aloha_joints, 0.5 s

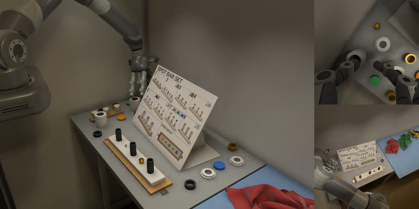R joints -46 59 -28 82 11 43 146, 677 273 109, 19 -9 -98, -78 -62 -10, 30, tips 0 -28 176, 30 125 157, 0 25 178, -30 122 159. Torso joints 869. Camera 76 -922 664, 43 78 -45, 87 -49 -2
[-0.801, 1.035, -0.484, 1.426, 0.192, 0.753, 2.543, 0.20, 0.000, -0.028, 0.176, 0.030, 0.125, 0.157, 0.000, 0.025, 0.178, -0.030, 0.122, 0.159, 0.869]

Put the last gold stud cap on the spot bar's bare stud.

[-0.757, 1.127, -0.510, 1.402, 0.115, 0.632, 2.493, 0.20, 0.000, -0.028, 0.176, 0.030, 0.124, 0.157, 0.000, 0.026, 0.178, -0.030, 0.125, 0.157, 0.869]
